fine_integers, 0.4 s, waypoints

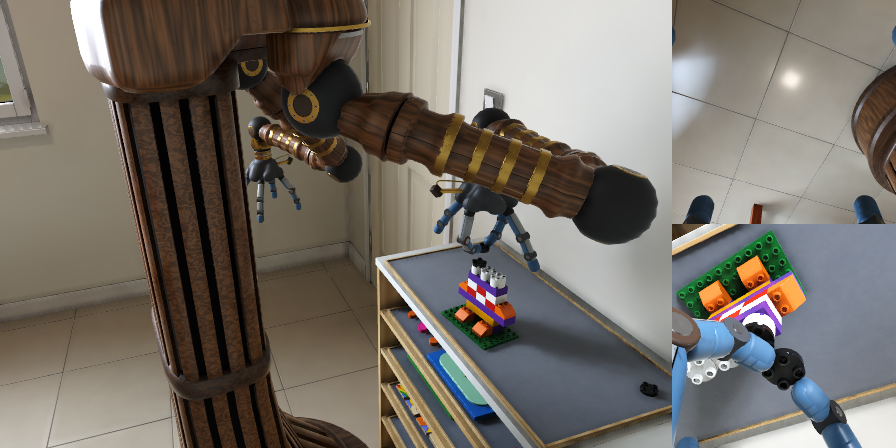R 500 -147 179, 1 0 -100, 96 28 1, 25, tips 0 -23 162, 130 0 170, 0 22 162, -129 0 170. L 250 731 14, 0 -1 -100, 86 -50 0, 195, tips 0 110 179, 110 0 179, 0 -110 179, -110 0 179. Base. Camera -238 -1031 767, 36 83 -42, 91 -41 -4
49978,-14742,17864,18833,25047,138,2515,0,-2278,16244,13022,19,16962,-6,2197,16188,-12940,-9,16990,25047,73067,1425,27223,15622,-103,19540,0,10972,17885,10978,0,17881,-1,-10981,17880,-10984,0,17878,0,0,0

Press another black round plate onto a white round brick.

48034,-19899,16560,21980,22478,15,1037,0,-1982,16050,12722,19,17162,-7,1972,16040,-12640,-9,17189,25025,72985,1516,27246,15633,-105,19540,0,10972,17885,10978,0,17881,-1,-10982,17880,-10984,0,17878,-2,-16,1
